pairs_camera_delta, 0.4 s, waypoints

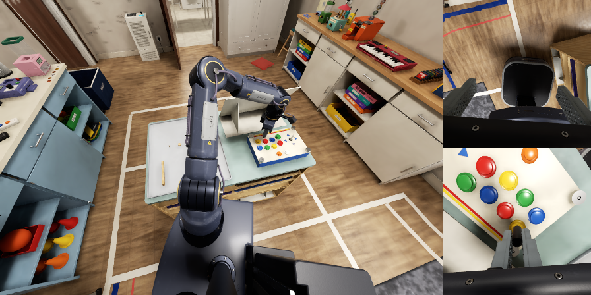R 229 -74 782, 0 55 83, -43 75 -50, 12. L -467 331 234, 0 55 83, 12 -83 55, 110. Base. Head -83 57. Camera 755, 0 -55 -83

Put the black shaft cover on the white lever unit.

R: position x=+160 y=-28 z=+1 rotation rx=+0.3 ry=+0.2 rz=-0.1 grip=-12 | L: position x=+1 y=+0 z=+0 | base forward=+0 left=+0 turn_left=+0.0 | head pan=+0.1 tilt=+0.0
